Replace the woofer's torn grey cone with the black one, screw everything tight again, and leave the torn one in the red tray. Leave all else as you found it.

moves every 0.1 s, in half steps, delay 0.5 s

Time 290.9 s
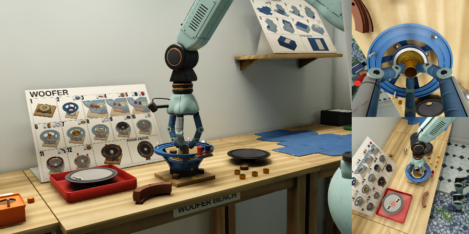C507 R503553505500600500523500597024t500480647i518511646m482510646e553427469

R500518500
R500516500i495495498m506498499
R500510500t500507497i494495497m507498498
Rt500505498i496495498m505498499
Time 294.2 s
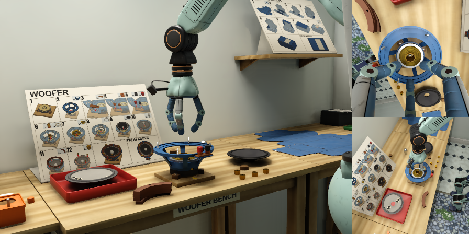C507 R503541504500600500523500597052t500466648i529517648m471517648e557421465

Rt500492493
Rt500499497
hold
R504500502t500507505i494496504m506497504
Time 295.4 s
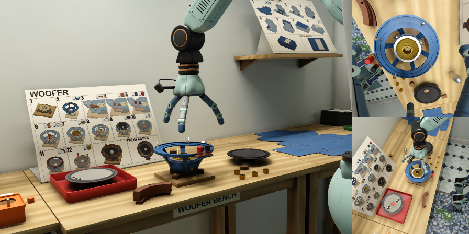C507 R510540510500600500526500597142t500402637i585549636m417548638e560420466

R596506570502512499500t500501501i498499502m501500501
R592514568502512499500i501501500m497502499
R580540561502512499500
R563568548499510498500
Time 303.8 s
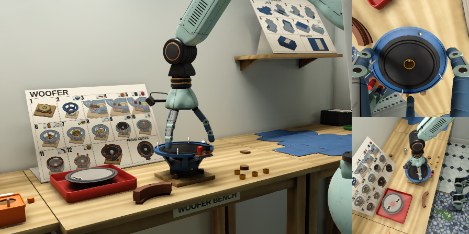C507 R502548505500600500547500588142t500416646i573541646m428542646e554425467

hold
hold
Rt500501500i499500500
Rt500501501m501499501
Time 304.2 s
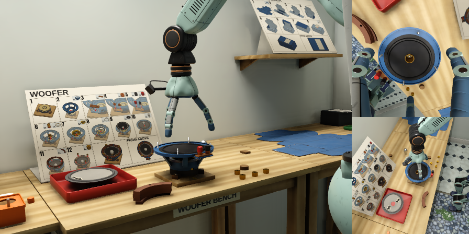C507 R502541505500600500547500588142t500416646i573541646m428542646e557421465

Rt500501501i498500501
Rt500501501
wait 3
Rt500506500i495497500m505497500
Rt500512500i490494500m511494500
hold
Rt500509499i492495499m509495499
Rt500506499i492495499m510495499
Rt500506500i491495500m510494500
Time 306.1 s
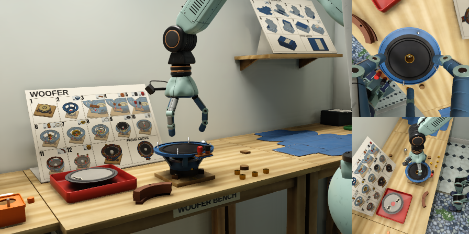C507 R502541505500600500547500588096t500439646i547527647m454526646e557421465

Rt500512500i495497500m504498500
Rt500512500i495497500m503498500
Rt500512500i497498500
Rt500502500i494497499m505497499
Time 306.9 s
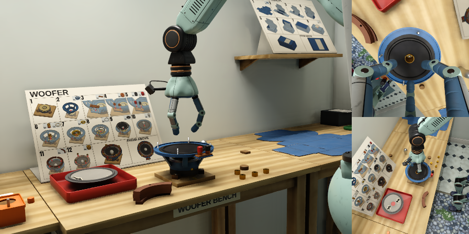C507 R502541505500600500547500588051t500464647i528516647m473516646e557421465

R516500549500442500500m498501501
R523500566500420500500
R526500576500410500500
R526500578500406500500i501500500
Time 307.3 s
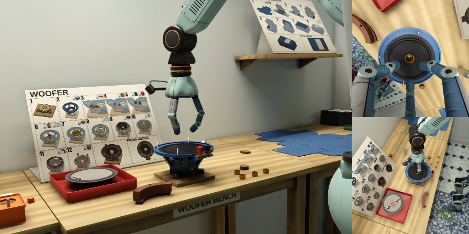C507 R502541505500600500547500589042t500469646i524514646m476514646e557421465

R526500578502404499500
R526500578502404499500
R527500577502404499500
R526500578502404499500
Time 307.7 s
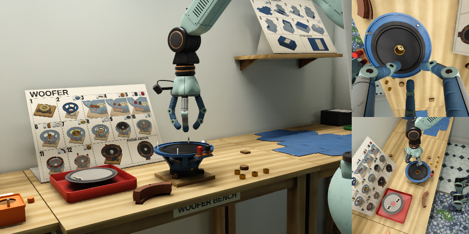C507 R506541516500600500501500600043t500470646i525515646m475515646e558423469

R527500580500404500500
R527504577500404500500
R526512576502404499500
R523528571502404499500
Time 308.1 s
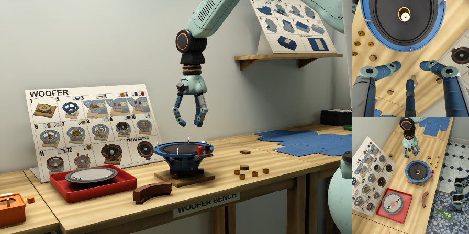C507 R512541534500600500434500575043t500470646i526515646m474515647e560428478

R519544561502408499500
R514556541502432499500
R507560522500460500500
R503538508501482502500
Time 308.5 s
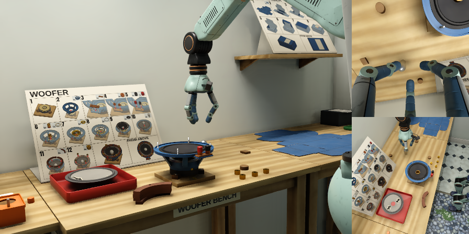C507 R518541551500600499401500512043t500470646i526515646m474515647e562436487

hold
R500500500
hold
R500506500m501500500
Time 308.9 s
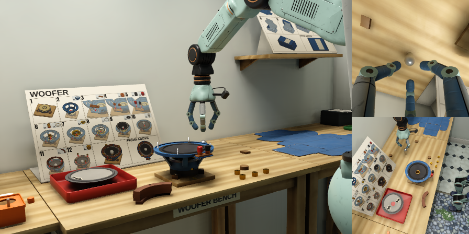C507 R521552563500600499411500455043t500470646i526515646m474515647e562447495

R499526498t500503499i496498499m505498499
R498548497t500500501i500500501m501500500
R496548498t500501500i500500501m499500500
R497536499t500499500
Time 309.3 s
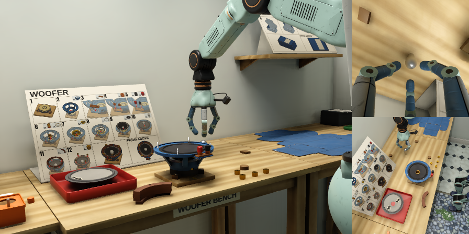C507 R522555563499600500413499451043t500470646i526515646m474515647e561450497

R500518500
hold
Ri500500499
R500500500
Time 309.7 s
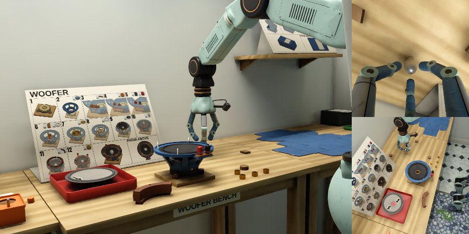C507 R521562563500600500413500451040t500471647i525514646m477514646e561453498

Rt500504500i495497499m504498500
Ri496498500
Rm504498500
Rt500504500i496498500m504498500
Rt500504500i496498500m504498500
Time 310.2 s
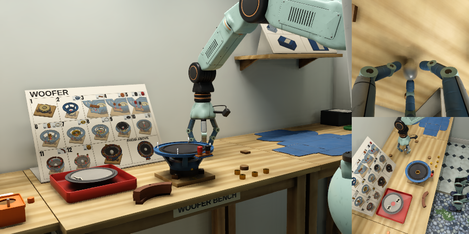C507 R521565563500600500413500451042t500471646i525515647m475514646e560456499

Rt500504500i496498500m504498500
Rt500504500i496498500m504498500
Rt500501500i499499499m502499499
Rt500504498i494496497m507496497
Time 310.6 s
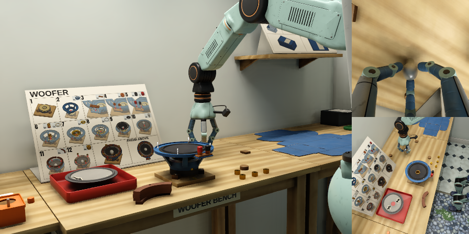C507 R521565563500600500413500451034t500475646i522513646m478512646e560456499

Rt500508496i489493494m512493494
R500498500t500510495i487492493m514492493
R500478500t500508497i489494495m511493495
R500452500t500506498i492495497m508495496
R500418500
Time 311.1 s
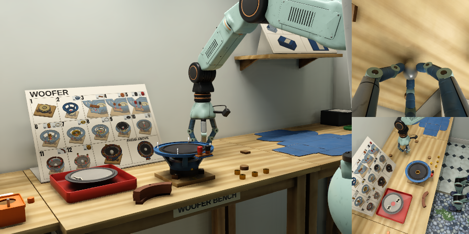C507 R521565563500600500413500451028t500478647i519511647m481511647e560456499

R500394496
R493388478t500508496i490495495m510494495
R487398456t500509496i489494494m511493494
R475430426t500510496i487493494m512492494
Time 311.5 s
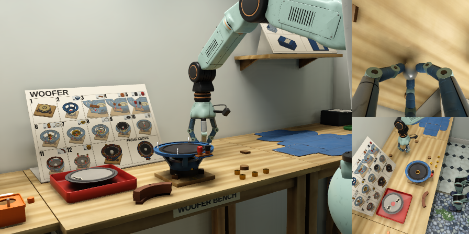C507 R521564563500600500413500451025t500479646i518510646m482511646e560455498

R467460398499500498500i488493494
R461482385
R463496384
R463502384
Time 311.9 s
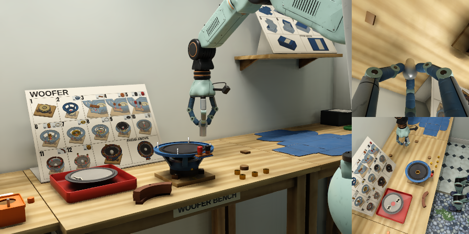C507 R521542561499600500413499451026t500478646i518510646m482510646e563443493

R463502384
R462514387
R466530396
R475548426
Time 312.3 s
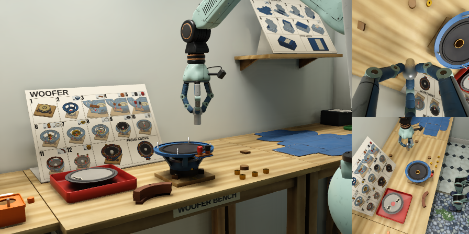C507 R514532541500600501413500451025t500478646i517510646m482510646e562428480

R486560459
R494542483
hold
hold
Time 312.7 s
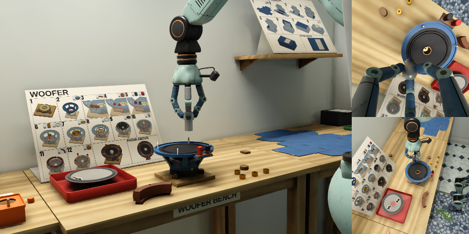C507 R506533515500600501413501451025t500478646i517510646m482510646e560420468

hold
R501506502
R501512502
R503514501
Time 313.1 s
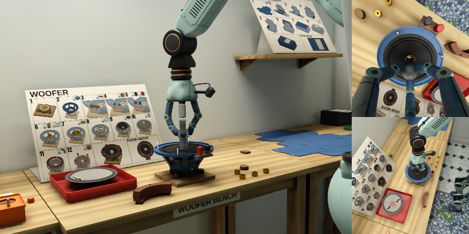C507 R502544504501600500413501451025t500478646i517510646m482510646e556422466

R503514501
R500516500i489492495
R500514500
R500508500
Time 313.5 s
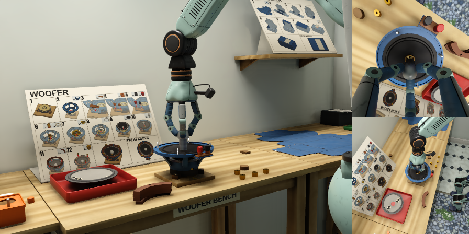C507 R502544504500600500413500451025t500478646i517510646m482510646e555423466

hold
hold
R500514500
R500526500
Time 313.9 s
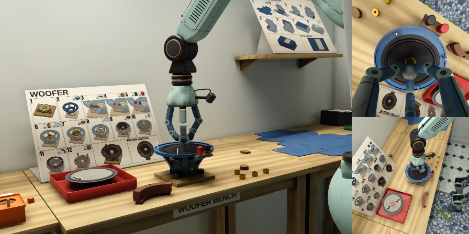C507 R503548504500600500413500451025t500478646i517510646m482510646e554424467

R500528500
R500520500
R500510500
R500504500500506500500
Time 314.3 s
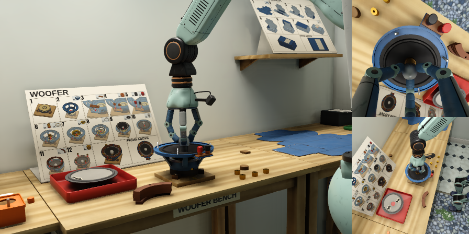C507 R503549504500600500413500451025t500478646i517510646m482510646e554425467

R503502501500544500500
R503502501501586502500
R502502499501604502500
R502502499500610500500
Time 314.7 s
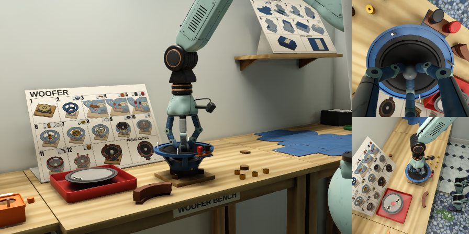C507 R503554504500600500413500451025t500478646i517510646m482510646e552428469

R502502499498608501500
R502502499498610501500i489492494m511490494
R502502499500608500500
R502502499500610500500
